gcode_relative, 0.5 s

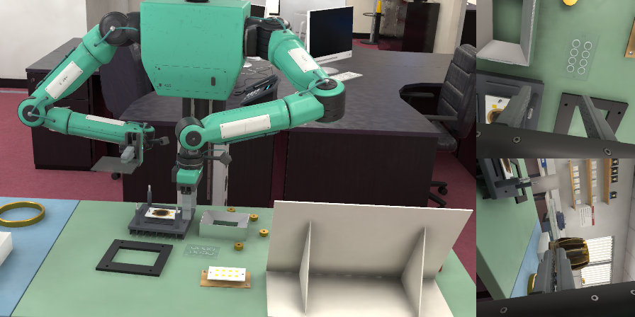R 301 -170 125, 100 0 0, 0 1 100, 4. L 576 89 108, 0 0 -100, 100 1 0, 66. Base. Camera 2004 375 805, -93 -11 -35, -13 99 4

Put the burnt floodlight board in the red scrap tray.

T1 G91 G1 X0.0 Y-0.4 Z-0.1 A0.0 B0.0 C0.0 S0.4
T2 G91 G1 X-66.2 Y-76.5 Z10.0
